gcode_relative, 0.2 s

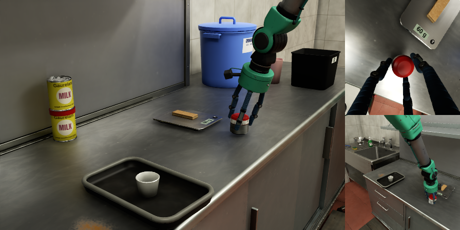R 697 441 48, 27 18 -95, 79 52 32, 65. Camera -496 857 482, 94 -15 -31, -16 -99 -1

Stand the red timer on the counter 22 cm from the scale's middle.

G91 G1 X-0.1 Y0.0 Z-6.9 A-0.3 B0.0 C0.1 S59.0
